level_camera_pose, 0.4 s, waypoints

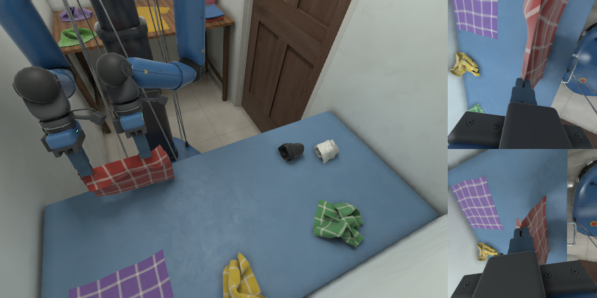R -351 500 305, 15 91 -37, -34 40 85, 3. L -208 500 364, 16 91 -38, -35 41 84, 2. Base. Camera 1444, 2 79 61, 100 -2 0
R412625326515591463466540585003 L448625341516591462465541584002 B500500500

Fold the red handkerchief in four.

R416632317515591462466541585006 L452632331516591463465540584005
